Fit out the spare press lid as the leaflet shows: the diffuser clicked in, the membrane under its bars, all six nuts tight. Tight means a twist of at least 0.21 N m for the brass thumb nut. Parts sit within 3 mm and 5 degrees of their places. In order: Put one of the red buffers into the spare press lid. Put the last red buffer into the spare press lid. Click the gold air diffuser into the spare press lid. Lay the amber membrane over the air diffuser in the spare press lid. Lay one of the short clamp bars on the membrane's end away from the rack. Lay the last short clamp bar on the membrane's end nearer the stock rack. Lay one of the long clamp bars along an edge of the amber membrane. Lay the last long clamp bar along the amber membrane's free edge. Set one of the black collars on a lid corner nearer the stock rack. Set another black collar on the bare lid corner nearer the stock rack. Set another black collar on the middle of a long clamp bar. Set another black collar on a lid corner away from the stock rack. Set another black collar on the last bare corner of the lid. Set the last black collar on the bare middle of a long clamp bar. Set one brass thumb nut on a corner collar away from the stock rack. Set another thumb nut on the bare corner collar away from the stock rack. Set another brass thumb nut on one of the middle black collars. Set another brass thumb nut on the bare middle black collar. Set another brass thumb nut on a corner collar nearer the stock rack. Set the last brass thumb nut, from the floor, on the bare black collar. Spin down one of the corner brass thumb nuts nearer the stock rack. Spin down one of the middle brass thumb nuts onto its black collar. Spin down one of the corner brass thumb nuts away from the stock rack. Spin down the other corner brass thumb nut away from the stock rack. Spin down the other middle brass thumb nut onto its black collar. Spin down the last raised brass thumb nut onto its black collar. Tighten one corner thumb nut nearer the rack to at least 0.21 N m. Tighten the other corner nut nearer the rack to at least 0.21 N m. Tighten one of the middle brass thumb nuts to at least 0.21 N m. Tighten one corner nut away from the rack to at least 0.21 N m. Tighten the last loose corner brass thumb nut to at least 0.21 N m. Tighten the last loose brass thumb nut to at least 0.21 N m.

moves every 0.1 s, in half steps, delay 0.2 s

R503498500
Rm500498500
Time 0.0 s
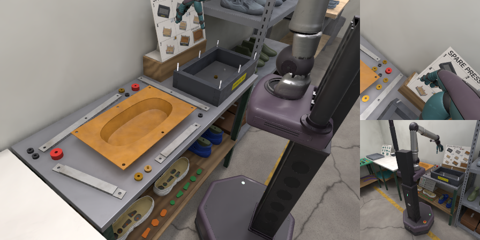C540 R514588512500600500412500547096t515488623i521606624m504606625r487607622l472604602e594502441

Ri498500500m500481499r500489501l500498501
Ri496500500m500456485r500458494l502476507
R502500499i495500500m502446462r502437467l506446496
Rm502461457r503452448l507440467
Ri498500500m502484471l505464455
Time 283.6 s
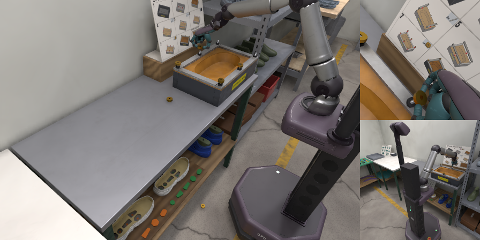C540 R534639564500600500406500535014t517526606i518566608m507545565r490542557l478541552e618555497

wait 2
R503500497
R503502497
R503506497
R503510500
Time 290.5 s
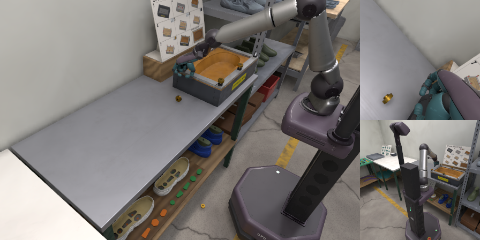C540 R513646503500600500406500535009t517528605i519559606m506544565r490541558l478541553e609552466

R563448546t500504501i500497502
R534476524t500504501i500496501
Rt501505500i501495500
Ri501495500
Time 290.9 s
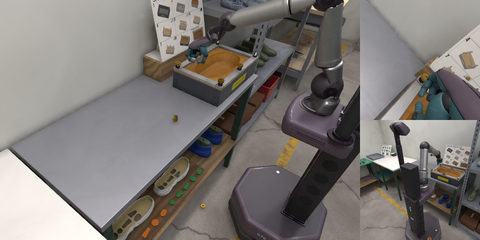C540 R525633512500600500406500535002t517532606i518556608m506543573r490540565l479539559e623544469

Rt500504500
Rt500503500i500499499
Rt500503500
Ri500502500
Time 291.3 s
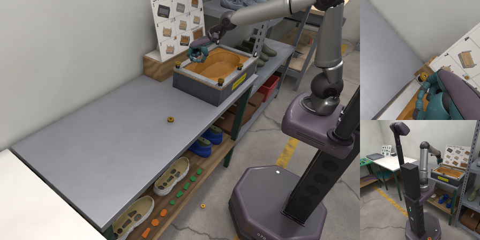C540 R526633513500600500406500535000t518537607i520551608m506543574r490540566l479539560e624544470

R498500486t500489500i498515500
R492502462t499482500i497522500
R481512432
R472528406t499491501
R463542389t500497500
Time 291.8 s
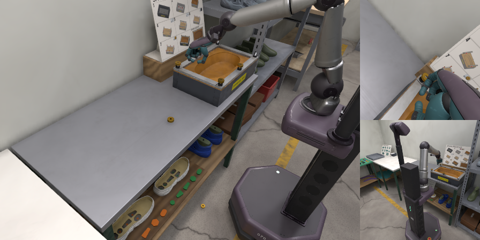C540 R525634510500600500406500535010t517529607i518565608m506543574r490540566l479539560e624544469

R460548382
R455548383t500499499
R453548383
R450548385501502502500
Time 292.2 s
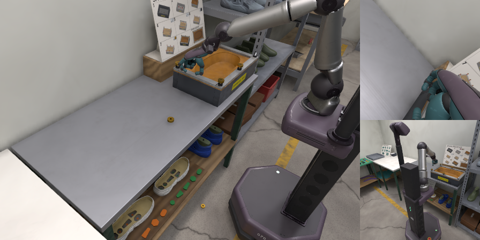C540 R519640492500600500406500535023t517520607i516574608m506543574r490540566l479539560e619546461

R450548385
R448546387
R448546387
R457548403
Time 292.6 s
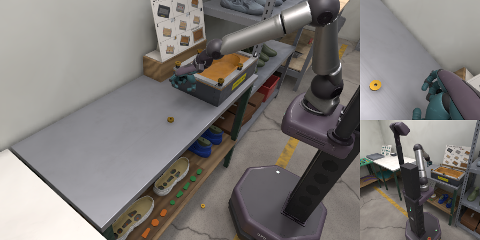C540 R509649472500600500406500535024t517520606i516574608m506543574r490540566l479539560e611552448

R469552427
R482542457
R493526482
hold
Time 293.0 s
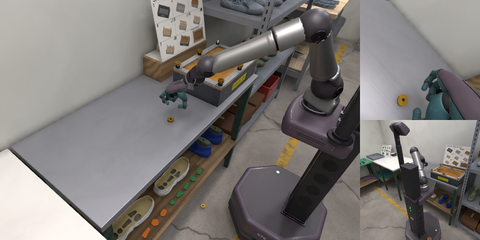C540 R501658454500600501407500536024t517520606i516574608m506543574r490540566l479539560e604561437

R503500500
hold
hold
R501510502
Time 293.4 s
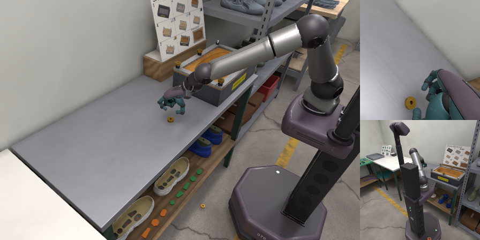C540 R500661452500600501407500536024t517520606i516574608m506543574r490540566l479539560e602563435

R501528504
R501546507
R501556507i500498500
R501554504497502500500t500504500i501495500
R503544503i501495500
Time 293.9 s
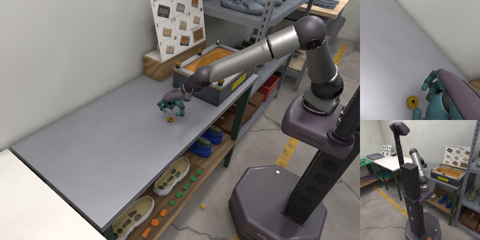C540 R500666452500600501407500535024t517520606i516574608m506543574r490540566l479539560e600565435

R503528500i501495500
R504514502t500503500i500495500
R503504500i500495500
Rt500503500i500495500
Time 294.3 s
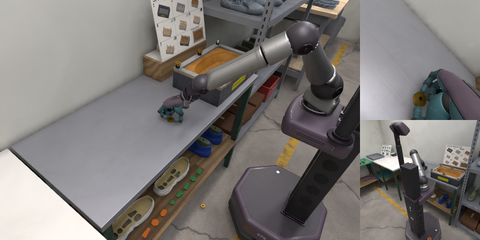C540 R500674453500600499407500536018t517523606i517569608m506543574r490540566l479539560e596569434

Rt500499500i500499499
Rt500502499i500497498m500500498r500500498l500500498
Ri501497498m500500497r500500497l500500497
Rt501504499i501496499m500500497r500500497
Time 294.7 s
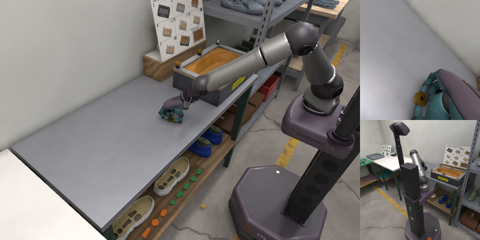C540 R500675453500600499407500536014t517525607i517565608m506543574r490540566l479539560e596569434

R504480505i501495499m500500497r500500497l501500497
R506454510m500500497r500500497
R516434534m500500497r500500497l500501498
R530428566500502500500m500500497r500501497l500501498
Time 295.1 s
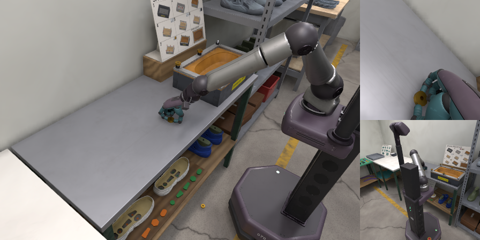C540 R500674453500600499407500536013t517526606i518565608m506543570r490540562l479539556e596569434

R539434593500504500500
R544438607500506500500t499502499m500501498l500501498
R545442611500506500500m500501498r499501499
R546444613500506500500
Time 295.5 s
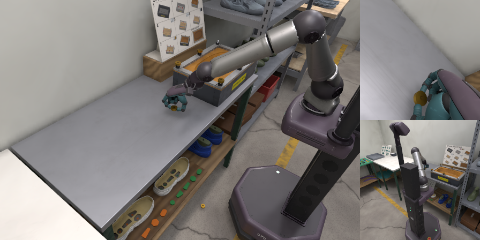C540 R504663462500600500407500537012t518527607i518565609m506543566r491541559l479540553e602560441

R548444614500506500500
R548446612502506499500
R548444612502506499500
R548444612500506500500e540476550
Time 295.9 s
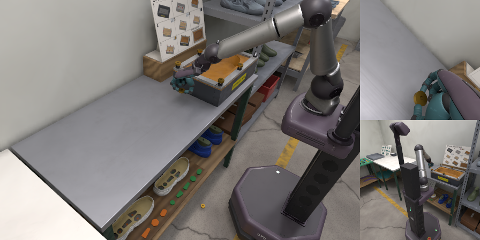C540 R511653482500600499409500541013t517527607i518565609m506544565r490541558l479541552e609552454

R546444613500506500500
R546444613500506500500
R546446613500506500500
R549446613500506500500
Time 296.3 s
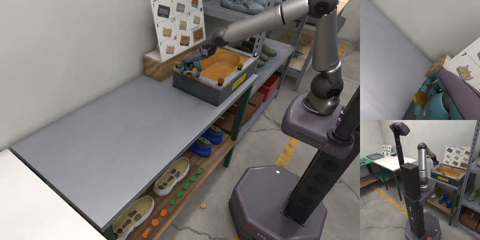C540 R519644502500600500410500544013t517527607i518565609m506544564r490541558l479541552e616548463

R550454615500506500500
R550462617500506500500
R552474619500506500500
R554486619500506500500
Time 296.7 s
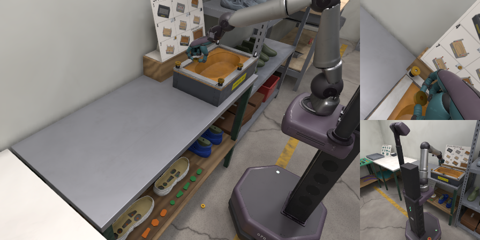C540 R527635522500600500412500547013t517527607i518565609m506544564r490541558l479541552e622545471

R556494621500506500500
R558498621500506500500
R558498621501506502500
R558498621501506502500
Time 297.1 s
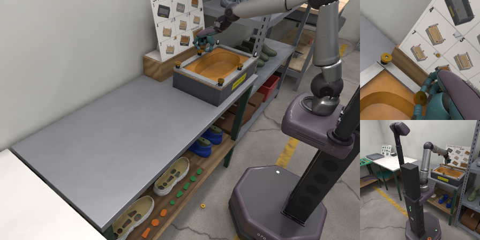C540 R536632543500600500414501551013t517527607i518565609m506544564r490541558l479541552e624546480

R559498618501506502500
R559498618500506500500
R559498618500506500500
R560498620500506500500
